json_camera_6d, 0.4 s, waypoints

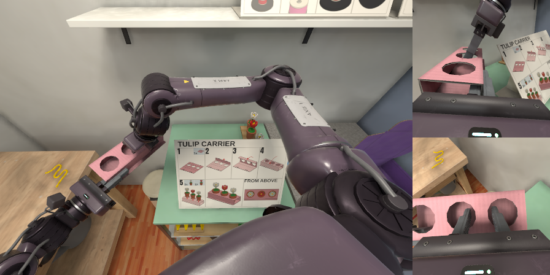R -237 19 541, -51 28 81, 56 -61 56, 41. L -265 107 489, 56 -60 56, 80 57 -19, 2. Base. Head -32 47. Camera 1544, 0 -67 -74
{"right": {"position": [-0.237, 0.019, 0.541], "rotation": [-0.652, -0.742, -0.153, 0.561, -0.609, 0.560], "gripper": 0.041}, "left": {"position": [-0.265, 0.107, 0.489], "rotation": [0.206, -0.559, -0.803, 0.801, 0.568, -0.190], "gripper": 0.002}, "base": [0.000, 0.000, 0.000], "head": [-0.551, 0.828]}

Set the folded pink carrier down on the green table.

{"right": {"position": [-0.237, 0.017, 0.542], "rotation": [-0.652, -0.742, -0.153, 0.561, -0.609, 0.560], "gripper": 0.041}, "left": {"position": [-0.266, 0.107, 0.489], "rotation": [0.205, -0.559, -0.803, 0.801, 0.567, -0.190], "gripper": 0.000}, "base": [0.000, 0.000, 0.000], "head": [-0.551, 0.828]}
